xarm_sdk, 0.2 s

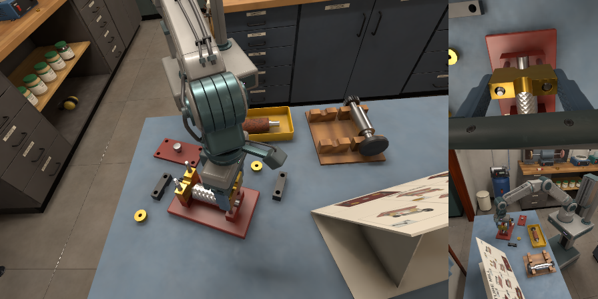R 698 -74 112, 1 -1 -100, 76 -65 1, 72. Camera 947 -119 548, -62 11 -77, 32 94 -12
arm.set_servo_cartesian([697.9, -74.3, 112.2, 179.2, 0.2, 49.3])
arm.set_gripper_position(554)

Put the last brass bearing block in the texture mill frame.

arm.set_servo_cartesian([697.5, -73.5, 88.1, 179.2, 0.1, 49.3])
arm.set_gripper_position(478)
